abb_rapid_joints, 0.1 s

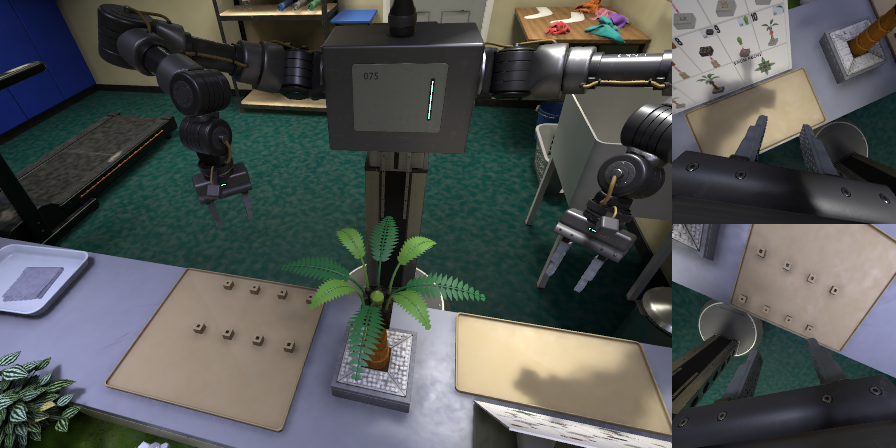R joints 130 51 -128 129 -71 16 129, 412 -350 315, 0 0 -100, 55 -84 0, 60. L joints 117 67 -122 126 -55 -3 -72, 473 345 273, 32 -27 -91, -64 -77 0, 43. Torso joints 777. Base. Camera 993 24 845, -73 -17 -66, -17 98 -7
T_ROB_R: MoveAbsJ [130.1,51.1,-127.9,129.3,-70.7,15.5,129.4], vmax, fine, tool0;
T_ROB_R: g_MoveTo 59.6;
T_ROB_L: MoveAbsJ [117.2,66.8,-122.0,126.5,-54.5,-3.2,-72.3], vmax, fine, tool0;
T_ROB_L: g_MoveTo 43.4;
Set_torso [776.5];
Set_base [0.0,0.0,0.0];

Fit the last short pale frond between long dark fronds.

T_ROB_R: MoveAbsJ [124.1,51.4,-128.7,129.3,-68.5,9.3,129.4], vmax, fine, tool0;
T_ROB_L: MoveAbsJ [117.2,66.9,-122.0,126.5,-54.5,-3.2,-72.3], vmax, fine, tool0;
